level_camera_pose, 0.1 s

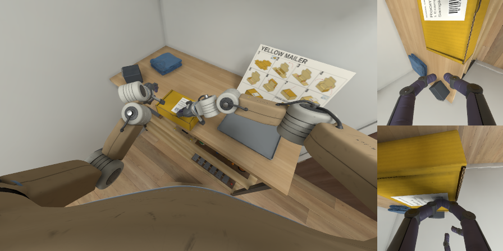R -41 517 417, -51 72 48, -69 0 -72, 0, tips 0 -3 145, 0 7 146. L -172 453 480, 4 69 72, -42 67 -62, 14, tips 0 15 146, 0 -15 146. Base. Head 5 57. Camera 601, 0 84 54, 100 0 0
R490629354449572548431500428000t500500500i500500500 L457613370504569572458567438014t500500500i500500500 B500500500 E500500

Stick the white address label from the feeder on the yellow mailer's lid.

R490630354449572548431500427000t500512494i500478489 Lt500500499i500499500
